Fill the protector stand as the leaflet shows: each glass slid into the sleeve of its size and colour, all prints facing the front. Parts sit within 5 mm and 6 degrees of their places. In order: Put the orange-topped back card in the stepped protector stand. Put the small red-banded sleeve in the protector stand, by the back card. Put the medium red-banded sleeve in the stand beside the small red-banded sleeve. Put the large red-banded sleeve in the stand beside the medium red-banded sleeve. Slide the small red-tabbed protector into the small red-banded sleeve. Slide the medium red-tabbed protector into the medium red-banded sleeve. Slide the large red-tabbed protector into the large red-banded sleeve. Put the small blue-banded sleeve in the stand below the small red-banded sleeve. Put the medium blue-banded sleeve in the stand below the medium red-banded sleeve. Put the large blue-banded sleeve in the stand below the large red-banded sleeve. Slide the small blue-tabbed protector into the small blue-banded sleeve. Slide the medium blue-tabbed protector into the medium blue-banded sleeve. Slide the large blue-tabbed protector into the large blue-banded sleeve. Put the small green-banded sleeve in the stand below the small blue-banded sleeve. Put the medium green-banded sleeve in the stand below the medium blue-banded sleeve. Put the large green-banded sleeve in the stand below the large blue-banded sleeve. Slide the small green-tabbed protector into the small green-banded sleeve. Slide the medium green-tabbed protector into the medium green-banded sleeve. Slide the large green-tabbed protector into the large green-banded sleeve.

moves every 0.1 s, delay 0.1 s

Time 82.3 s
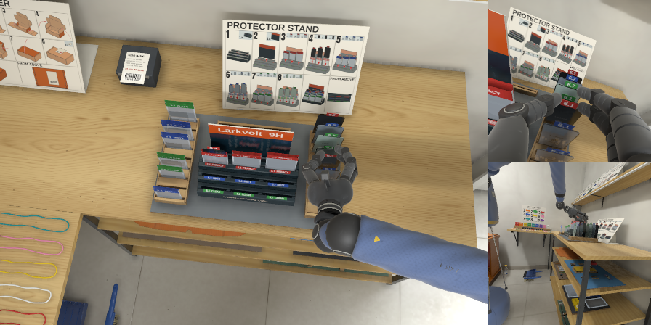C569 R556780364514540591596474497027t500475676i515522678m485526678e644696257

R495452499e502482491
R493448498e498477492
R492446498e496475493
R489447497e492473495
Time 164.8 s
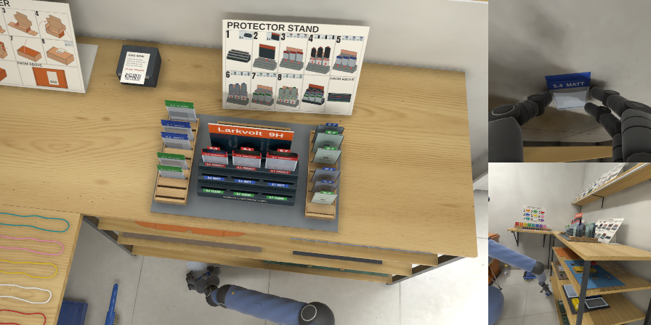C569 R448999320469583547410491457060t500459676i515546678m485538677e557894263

Rt500499501i500494500m500503501
Ri500493500
Rt500493500i500497500m500507500
R502500501t500487500i500503500m500509500
R502499501t500486500
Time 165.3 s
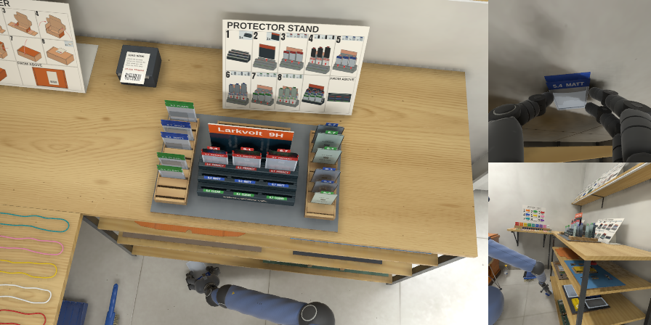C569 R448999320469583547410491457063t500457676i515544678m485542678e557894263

Rt500489500i500504500
Rt500493500
R501500500499500501500
R501501501498500503500i500499500
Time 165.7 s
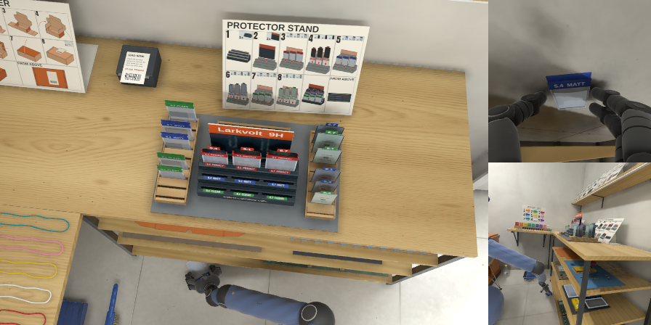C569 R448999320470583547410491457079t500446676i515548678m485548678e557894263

Rt500504500i500497500m500497500
Rt500506501i500496500m500496500
Rt500506501
R499502499t500503501i500502500m500502500
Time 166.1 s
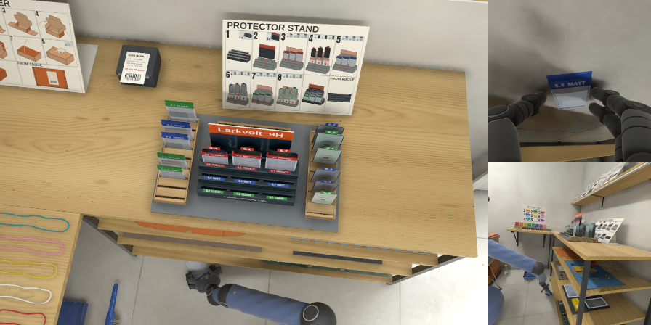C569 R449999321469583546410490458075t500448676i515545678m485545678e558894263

Rt500499500i500506500m500506500
R498498499
R499494499
R500493499502500503500e505498500
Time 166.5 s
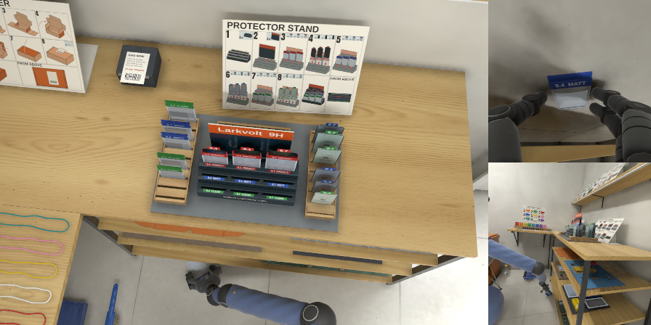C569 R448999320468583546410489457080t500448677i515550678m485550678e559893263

R501495498505500504500
R503499494509500505500
R505500493512500507500e519519488
R505501493513500508500e522528482
